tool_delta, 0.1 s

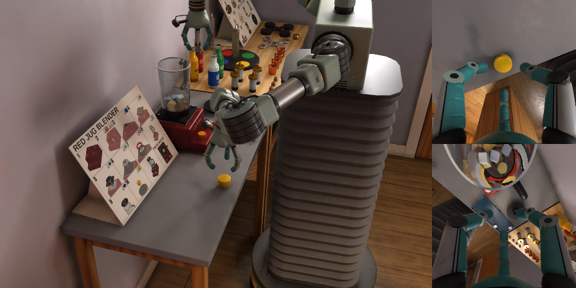R -69 740 1735, -1 100 0, -5 0 100, 46, tips 0 -31 147, 27 16 147, -27 15 147. L 28 994 1358, 0 100 0, 23 0 97, 64, tips 0 40 146, 35 -20 147, -34 -20 146. Base. Camera 1084, 0 56 83, 100 0 0

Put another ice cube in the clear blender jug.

R452540525500499503501t500500500i500500500m500500500 L500499500500500500499t500499500i499500499m500500500 B500500500
